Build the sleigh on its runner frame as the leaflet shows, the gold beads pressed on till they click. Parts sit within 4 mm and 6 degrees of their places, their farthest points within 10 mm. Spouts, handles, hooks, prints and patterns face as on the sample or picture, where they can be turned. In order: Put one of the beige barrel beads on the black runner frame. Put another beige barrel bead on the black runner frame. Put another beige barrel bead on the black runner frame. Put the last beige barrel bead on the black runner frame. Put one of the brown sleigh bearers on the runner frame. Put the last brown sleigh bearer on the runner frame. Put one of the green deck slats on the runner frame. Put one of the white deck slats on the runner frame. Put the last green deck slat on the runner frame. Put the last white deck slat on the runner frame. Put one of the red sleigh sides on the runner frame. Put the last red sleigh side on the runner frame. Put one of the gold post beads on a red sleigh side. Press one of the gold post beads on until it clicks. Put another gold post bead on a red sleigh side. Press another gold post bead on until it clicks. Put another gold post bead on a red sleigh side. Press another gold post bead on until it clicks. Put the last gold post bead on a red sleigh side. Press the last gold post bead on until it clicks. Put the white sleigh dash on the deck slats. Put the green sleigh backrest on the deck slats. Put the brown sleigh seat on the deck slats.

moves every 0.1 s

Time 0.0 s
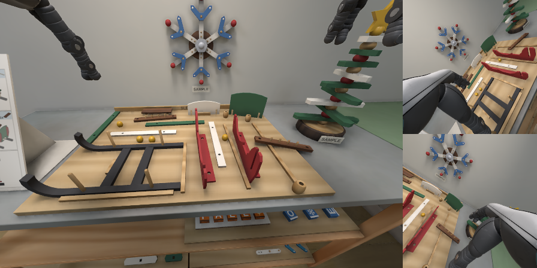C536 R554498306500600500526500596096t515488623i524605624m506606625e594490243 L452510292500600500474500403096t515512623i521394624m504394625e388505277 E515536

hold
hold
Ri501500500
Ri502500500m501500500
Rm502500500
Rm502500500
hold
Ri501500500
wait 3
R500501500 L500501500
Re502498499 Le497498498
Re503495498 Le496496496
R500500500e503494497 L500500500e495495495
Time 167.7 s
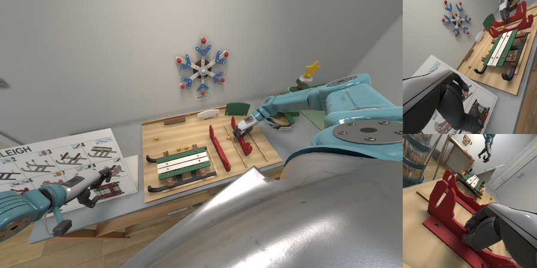C552 R554648361494600498402493479002t516540622i523556624m506556624e595554322 L415620283500600500481500402027t516482607i516424608m506457574e377559196 E465552

Rt502515495i499492497m499493497
Rt501514495
Rm499492497
Rt501515494i498492497
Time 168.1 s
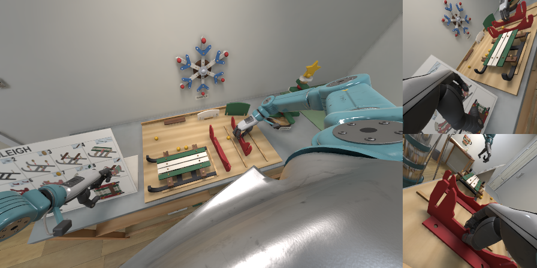C552 R554648361494600498402493479001t515540623i524556624m506556624e595554322 L415620283500600500481500402027t516482607i516424608m506457574e377559196 E465552

hold
R500498500
R499486500500499500500
R497471500500498500500
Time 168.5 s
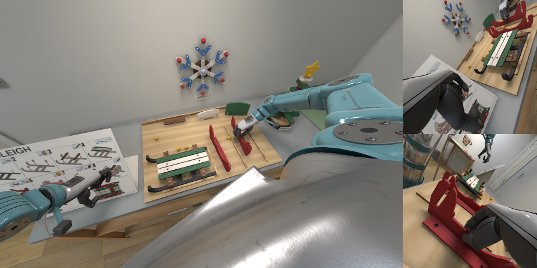C552 R554646361494600498403493478001t515540623i523556624m506556624e596552322 L415620283500600500481500402027t516482607i516424608m506457574e377559195 E465552

R492458497500495500500
R485451494500491500500
R477454492500486500500
R471463491500482500500
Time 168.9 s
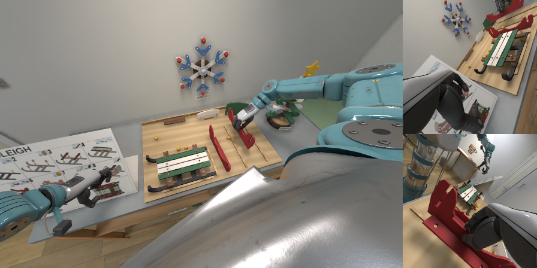C552 R548627359494600498406494466001t515540623i523556624m506556624e601544319 L415620283500600500481500402027t516482607i516424608m506457574e377559196 E465552

R468473490499481500500
R468481489499481500500
R468487489500480500500
R467491489500480501500
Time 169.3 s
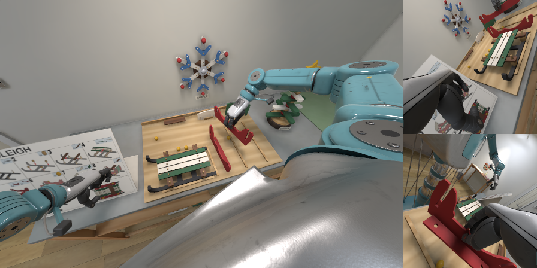C552 R535618355495600496420494441001t515540623i523556624m506556624e595545324 L415620283500600500481500402027t516482607i516424608m506457574e377559196 E465552

R467495489500481501500
R467498489499481500500
R467499489500480500500
R468500489500480500500
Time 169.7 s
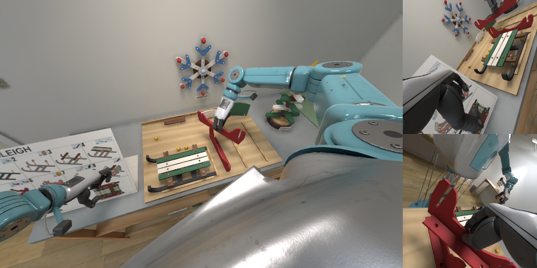C552 R520617350496600495441493420001t515540623i523556624m506556624e584548331 L415620283500600500481500402027t516482607i516424608m506457574e377559196 E465552

R468502489500481500500
R468503489500481500500
R467503489500481500500e461504512
R467504489500480500500
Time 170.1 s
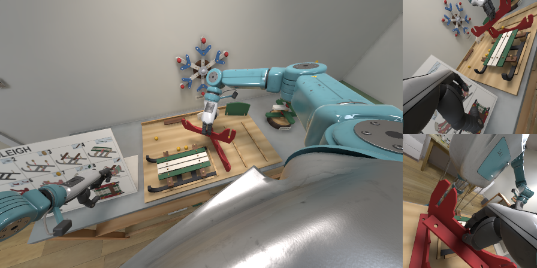C552 R507618345498600494466493406001t515540623i523556624m506556624e568551337 L415620283500600500481500402027t516482607i516424608m506457574e377559196 E465552

R467504489500480500500
R468505489500481500500
R468506489500481500500
R468507489500481501500e455504499
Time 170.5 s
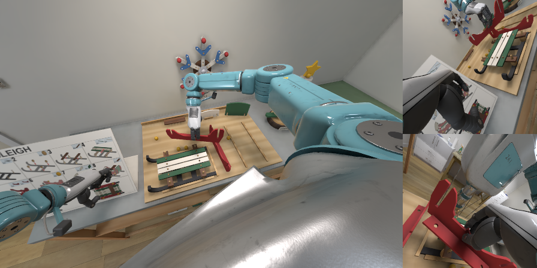C552 R494620341500600493491493401001t515540623i523556624m506556624e550554339 L415620283500600500481500402027t516482607i516424608m506457574e377559196 E465552

R467508489501481501500e452501497
R468510490501481500500e451503492
R474515491500484500500e456507489
R480517493500488500500
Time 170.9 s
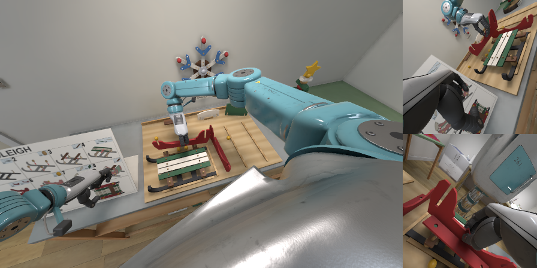C552 R480625337501600493522493403001t515540623i523556624m506556624e530556336 L415620283500600500481500402027t516482607i516424608m506457574e377559196 E465552

R490512496
R497504498501498500500
R500500500
hold
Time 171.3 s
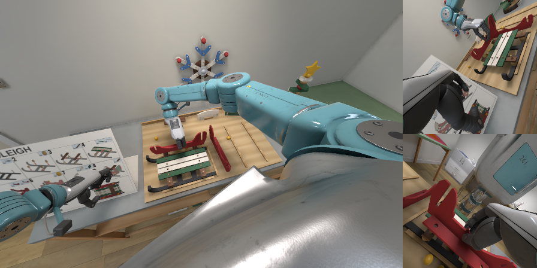C552 R477628335502600494528494404001t515540623i523556624m506556624e524558334 L415620283500600500481500402027t516482607i516424608m506457574e377559196 E465552

hold
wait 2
R500500500499499500500
R500501500497497500500
R500502499496497500500
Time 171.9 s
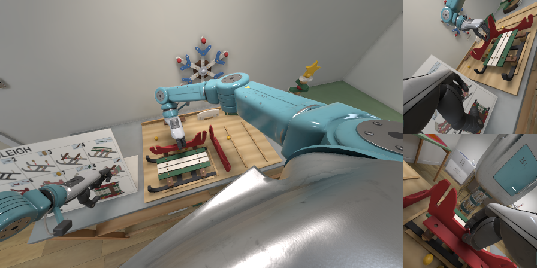C552 R477628335502600492529492405001t515540623i523556624m506556624e523558333 L415620283500600500481500402027t516482607i516424608m506457574e377559196 E465552

R500504499
R500505500
R500505500
R500505500
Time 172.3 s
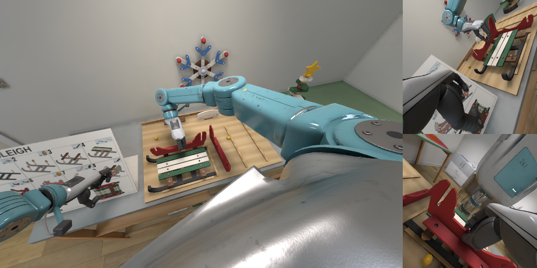C552 R477630335502599490531490405001t515540623i523556624m506556624e522560332 L415620283500600500481500402027t516482607i516424608m506457574e377559196 E465552

R500505500
R500505500
R500505500
R500505500
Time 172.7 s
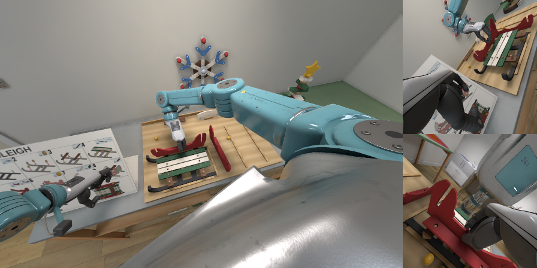C552 R477632335502599490530490405001t515540623i523556624m506556624e521561331 L415620283500600500481500402027t516482607i516424608m506457574e377559196 E465552

R500505500
R500505500
R500505500t501516494
R500505500
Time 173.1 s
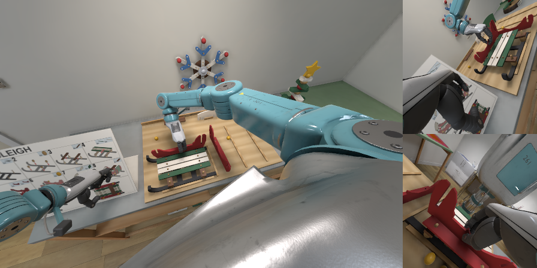C552 R477635335502599490530490405001t515540623i523556624m506556624e520562330 L415620283500600500481500402027t516482607i516424608m506457574e377559196 E465552

R500505500
R500504500
hold
hold
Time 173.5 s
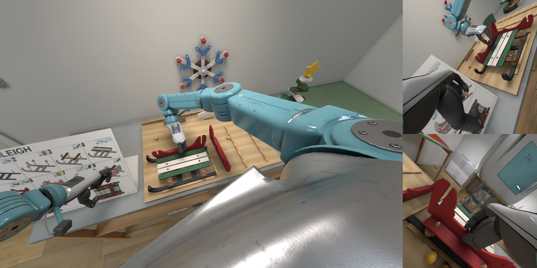C552 R477636335502599490531490405001t515540623i523556624m506556624e519563329 L415620283500600500481500402027t516482607i516424608m506457574e377559196 E465552

hold
Rt500508497i499496499m500496499
R500499500t500500499i500499500m500499500
R500498501t500499500i500501500m500501500
R500498501t500499500i500502500m500502500
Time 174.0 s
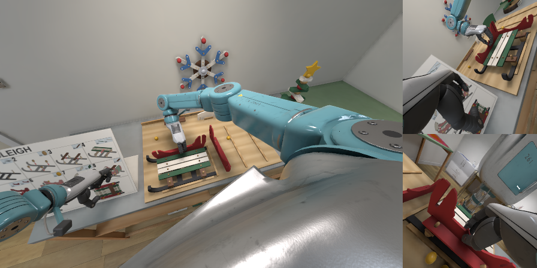C552 R477636335502599490531490405004t515538623i524557625m506557625e519563330 L415620283500600500481500402027t516482607i516424608m506457574e377559196 E465552

R500498500t500499500i500503500
R500498500t500498500i500503500m500503500
Rt500497500
R500499500t500496501i500502500m500504500
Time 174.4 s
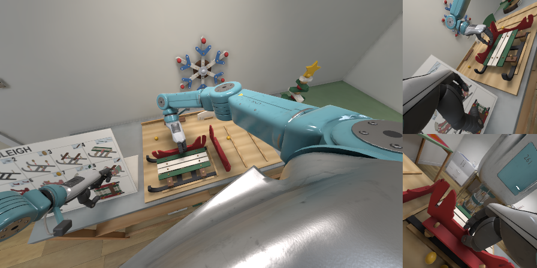C552 R477635335502599490530490405009t515536623i524560625m506560625e519563330 L415620283500600500481500402027t516482607i516424608m506457574e377559196 E465552

Rt500495501i500502500
hold
R500498500i500502500
R502486500500502500500t500498500m500501500
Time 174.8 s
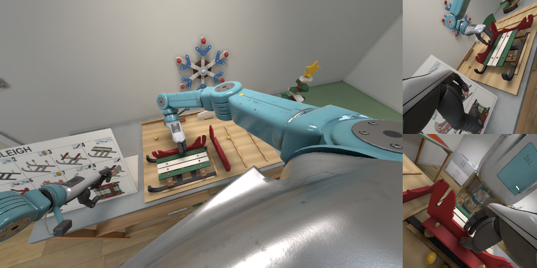C552 R477635335502599490530490405016t515532624i524562625m506563625e520562330 L415620283500600500481500402027t516482607i516424608m506457574e377559196 E465552

R505472501500505500500
R512465503500511500500e534479519
R518466503500516500500
R520472503500519500500
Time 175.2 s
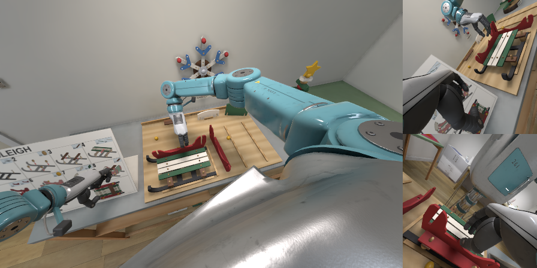C552 R481621336501600491516491402018t515530624i524563625m506563625e534555337 L415620283501600500481500402027t516482607i516424608m506457574e377559196 E465552

R520479504500520500500
R520484504500520500500
R520487504500519500500
R520489504500519500500
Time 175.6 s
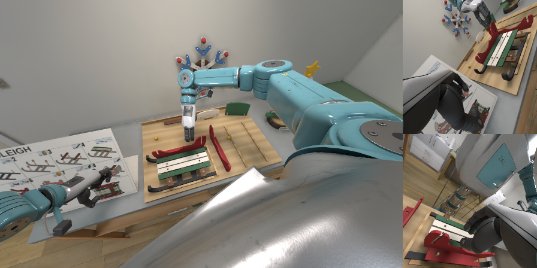C552 R490614338498600492487492401018t515530624i524563625m506563625e552551339 L415620283501600500481500402027t516482607i516424608m506457574e377559196 E465552

R520491504500519499500
R520492504499520499500
R520493504499520500500e537491493
R520495503500519500500
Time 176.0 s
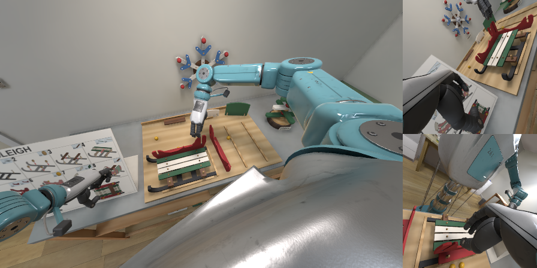C552 R497610339497600492462491408018t515530624i524563625m506563625e568548337 L415620283501600500481500402027t516482607i516424608m506457574e377559196 E465552

R520496503501519500500
R520498504500519500500
R520499504500519500500
R520502504500520500500
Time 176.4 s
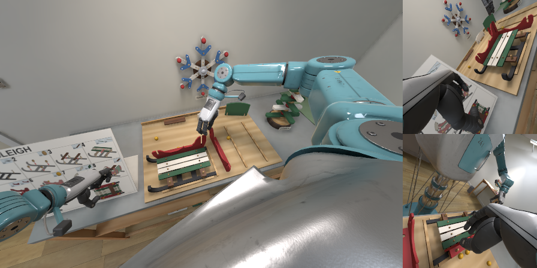C552 R507609341494600494434492425018t515530624i524563625m506563625e583545332 L415620283500600500481500402027t516482607i516424608m506457574e377559196 E465552

R520505504500520500500
R521511504500519500500
R520516504500519499500
R519526503500519499500
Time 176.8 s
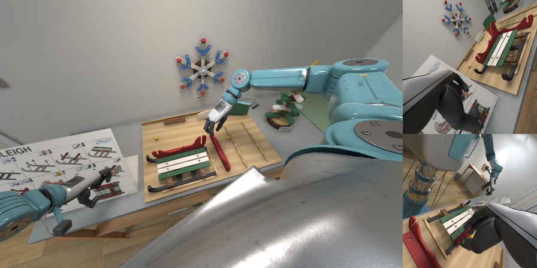C552 R516613343494600496415493447018t515530624i524563625m506563625e594544325 L415620283500600500481500402027t516482607i516424608m506457574e377559196 E465552

R518536503500518500500
R515545503500514500500
R510548503500510500500
R505542501
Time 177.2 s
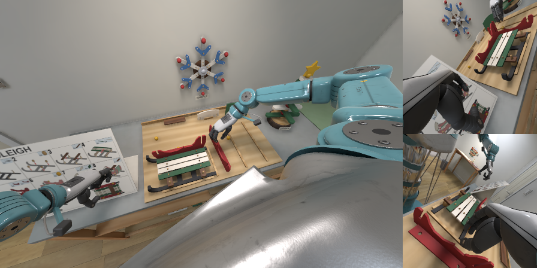C552 R522631344493600497406493467018t515530624i524563625m506563625e596548322 L415620283500600500481500402027t516482607i516424608m506457574e377559196 E465552

R502531500501502500500e491510505
R500516500
R500505501
hold
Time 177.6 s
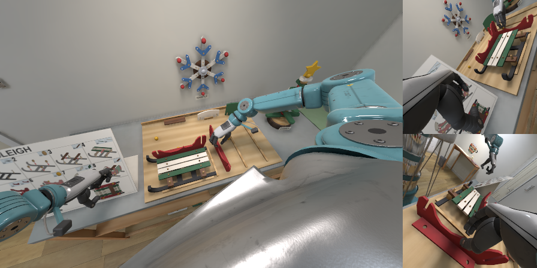C552 R523640344493600498405493468018t515530624i524563625m506563625e594551324 L415620283500600500481500402027t516482607i516424608m506457574e377559196 E465552

hold
hold
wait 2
R499506499
R498513499
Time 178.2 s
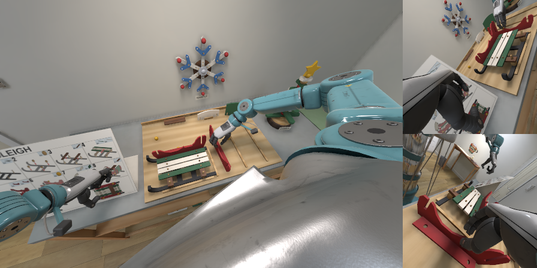C552 R522641344493600498405493468018t515530624i524563625m506563625e594551324 L415620283500600500481500402027t516482607i516424608m506457574e377559196 E465552

R498516499499500499500
R499515500t500502500i500499500m500498500
R500513500t500504500i500497500m500496500
R499510500
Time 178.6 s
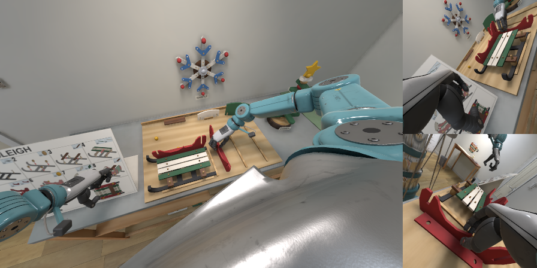C552 R522648344494600497405493468014t515533624i524562625m506561625e591555325 L415620283500600500481500402027t516482607i516424608m506457574e377559196 E465552

Rt500501500i500501500m500499500
Rt501507498i500498499m500497498
R500500500t501500500i500501500m501500500
Rt501504499i500498500m500498499
Rt500498501i500501501m500500501
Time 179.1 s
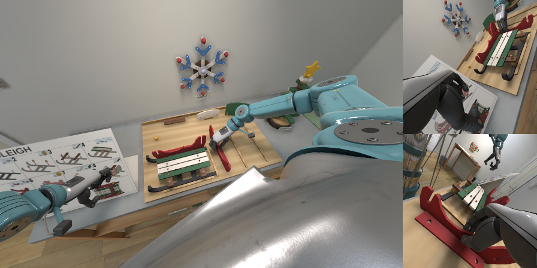C552 R522648344494600497405493468008t516537623i524561625m506558624e590556325 L415620283500600500481500402027t516482607i516424608m506457574e377559196 E465552

Rt499501501i500497501m500497501
Rt499501501i500497501m500497501
Rt500503500i500495500m500495500
Rt500504500i500494500m500494500
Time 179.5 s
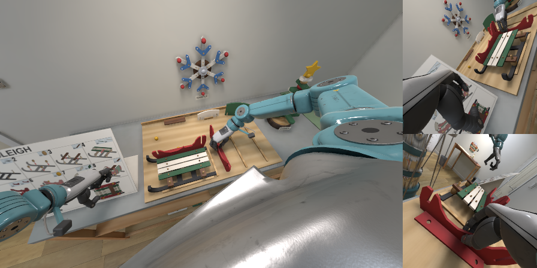C552 R522648344494600497405493468004t515537624i524557626m506555626e590556325 L415620283500600500481500402027t516482607i516424608m506457574e377559196 E465552

Rt500499500i500494500m500500499
Rt500502499m500498499
Rt501511496i499496497m499495497
Rt502519493i498493496m499491496
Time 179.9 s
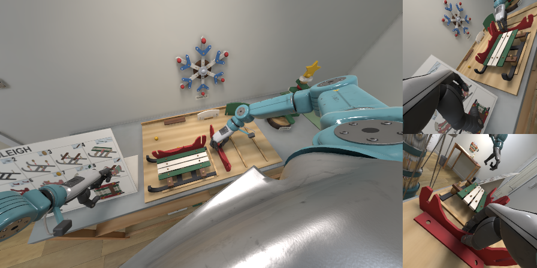C552 R522648344494600497405494468002t515537624i524554625m506554625e590556325 L415620283500600500481500402027t516482607i516424608m506457574e377559196 E465552

Rt503522491i498492495m499490495
Ri498491496
Rt502520492
hold
hold
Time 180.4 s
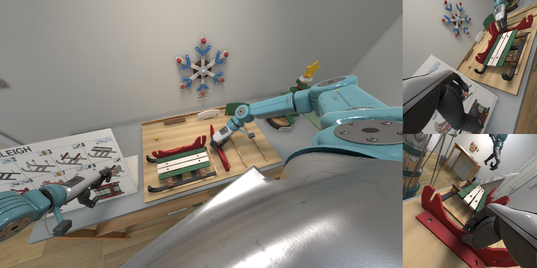C552 R522648344494600497405493468001t515539624i524554625m506554625e590556325 L415620283500600500481500402027t516482607i516424608m506457574e377559196 E465552

R499486500
R498470499
R497458499500501500500
R494451498500503500500
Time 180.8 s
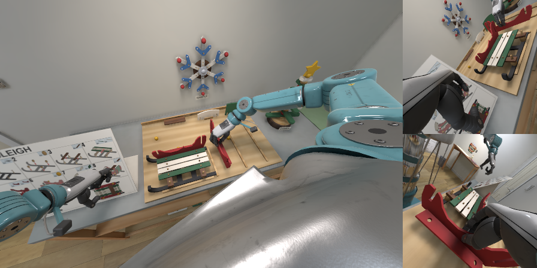C552 R521638343494600498405493469001t515539624i524554625m506554625e594550324 L415620283500600500481500402027t516482607i516424608m506457574e377559196 E465552

R489448496500505500500
R484448495500506500500
R478451493500509501500
R473455491499512501500
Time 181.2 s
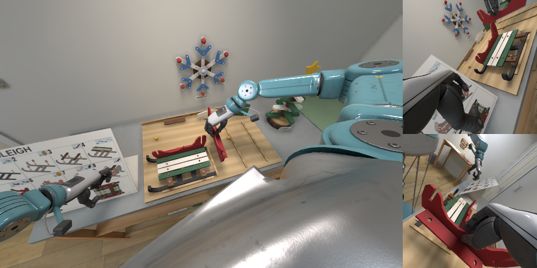C552 R514616341494600499403494478001t515539624i524554625m506554625e599543321 L415620283500600500481500402027t516482607i516424608m506457574e377559196 E465552

R468461489499515500500
R465468487499518500500e491493509
R465476486500519500500
R467484485500520500500
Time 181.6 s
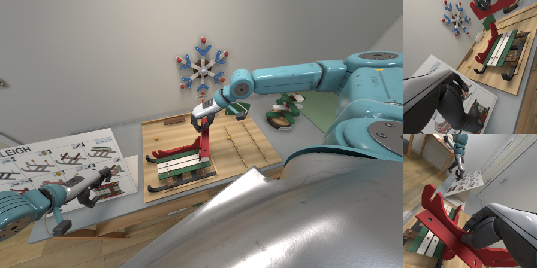C552 R499600335494600501400494505001t515539624i524554625m506554625e596540324 L415620283500600500481500402027t516482607i516424608m506457574e377559196 E465552

R470491485499520500500
R473496485499520501500
R476500486500520501500
R478503486500520501500
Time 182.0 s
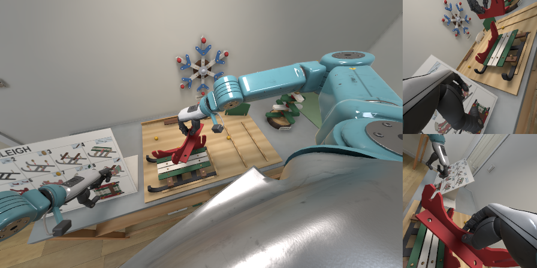C552 R487599329494600502406494534001t515539624i524554625m506554625e586542330 L415620283500600500481500402027t516482607i516424608m506457574e377559196 E465552

R481506485500520501500
R484507485500520500500
R487509485500519500500
R490510485500519501500
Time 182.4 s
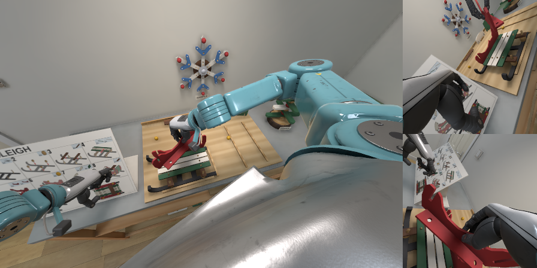C552 R481603323495600504420493559001t515539624i524554625m506554625e573549336 L415620283500600500481500402027t516482607i516424608m506457574e377559196 E465552

R494511484500519501500
R496512484500519500500m499489494
R499513484500519499500
R502515484500520499500e467521497
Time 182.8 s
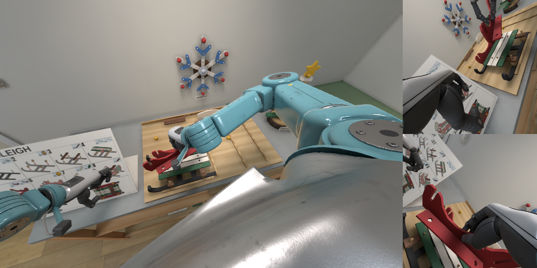C552 R479607317495600505437493577000t515539624i524554625m505554625e558559337 L415620283500600500481500402027t516482607i516424608m506457574e377559196 E465552

R505518484500520500500
R507521484501519500500
R511527484500518499500
R511532486500517500500
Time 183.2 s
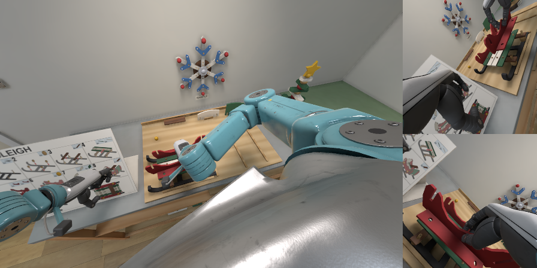C552 R483619309497600506464493593000t515539624i524554625m505554625e548570333 L415620283500600500481500402027t516482607i516424608m506457574e377559196 E465552

R509532490500512500500e494523488
R506527494500506500500e498514492
R502516498
R500505500500501500500
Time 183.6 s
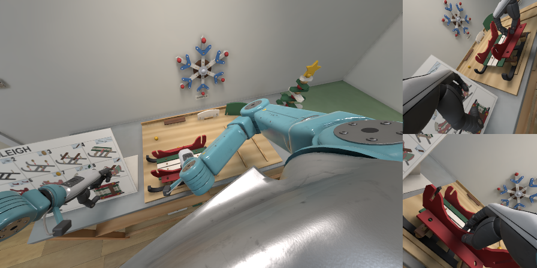C552 R485628307498600507472493596000t515539624i524554625m505554625e547577329 L415620283500600500481500402027t516482607i516424608m506457574e377559196 E465552

hold
hold
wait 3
R500500500500498499500
R501500499500494498500t501519492
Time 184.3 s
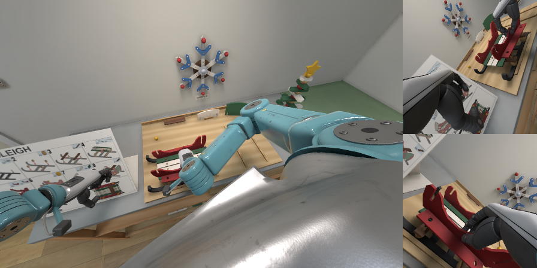C552 R485628307498600507472493596000t515539624i524554625m505554625e547577329 L415620283500600500481500402027t516482607i516424608m506457574e377559196 E465552

R501501499499494498500
R500503500
R500505500
R500506500
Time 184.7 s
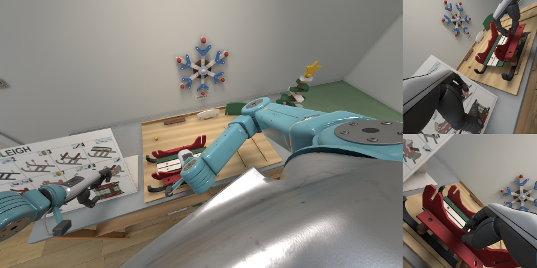C552 R485629307500600506467494594000t515539624i524554625m505554625e548577329 L415620283500600500481500402027t516482607i516424608m506457574e377559196 E465552

R500505500
R500505500
R500505499
R500505500
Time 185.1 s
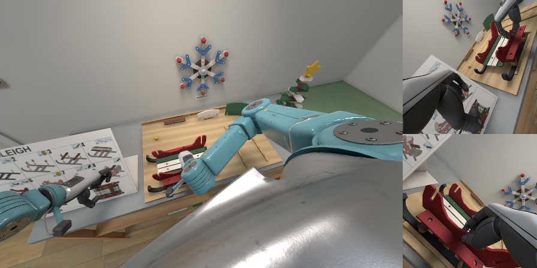C552 R485631307500600506467494594000t515539624i524554625m505554625e548577328 L415620283500600500481500402027t516482607i516424608m506457574e377559196 E465552

R500505500
R500505500
R500505500
R500505500
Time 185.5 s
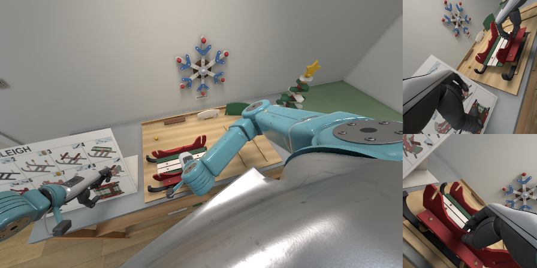C552 R485633307500600506467494594000t515539624i524554625m505554625e549578328 L415620283500600500481500402027t516482607i516424608m506457574e377559196 E465552

R500505500
R500505500
R500504500
hold
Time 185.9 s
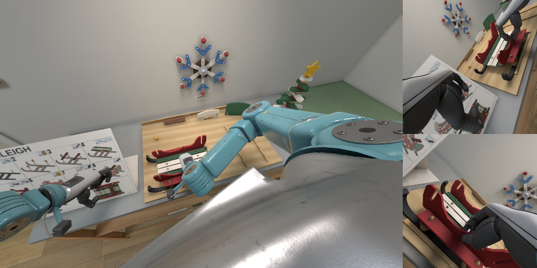C552 R485635307500600506467494594000t515539624i524554625m505554625e549579327 L415620283500600500481500402027t516482607i516424608m506457574e377559196 E465552

hold
hold
Rt500510497i499495498m500494497
R500499500t499500500i500499500m500499500
R500498500t500499500i500501500m500501500
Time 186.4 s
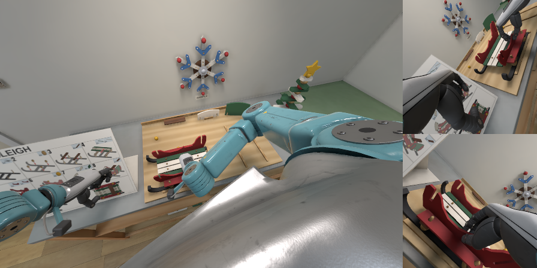C552 R485635307500600506467494594002t515537624i524555625m505554625e549579327 L415620283500600500481500402027t516482607i516424608m506457574e377559196 E465552

R500497500t500499500i500502500m500502500
Rt500499500i500503500m500503500
R500498500t500498500i500503500m500503500
Rt501495500i500506500m500506500e498497502
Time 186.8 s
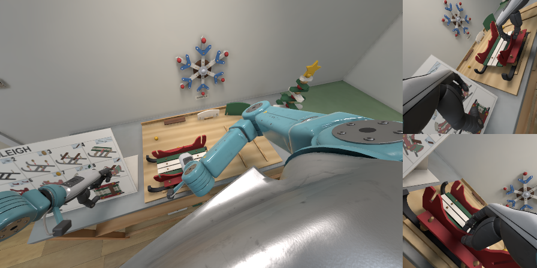C552 R485634307500600506467494594007t514535624i524558625m505557625e549579328 L415620283500600500481500402027t516482607i516424608m506457574e377559196 E465552

Rm501506500
hold
Rm501502500
R500498501m501501500
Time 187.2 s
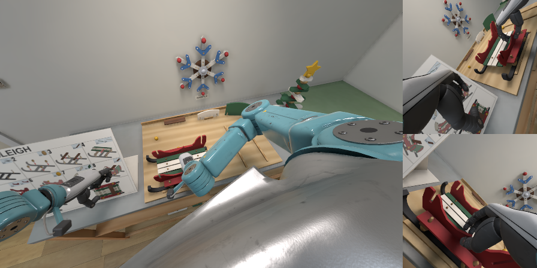C552 R485634307500600506467494594017t515531624i524563625m506563625e548578328 L415620283500600500481500402027t516482607i516424608m506457574e377559196 E465552

R500486502
R499472505501500499500t500497500i500503500m500503500
R496462513500499498500t500491500i500509500m500508500e497480512
R494458524500498497500m500508500e501471515
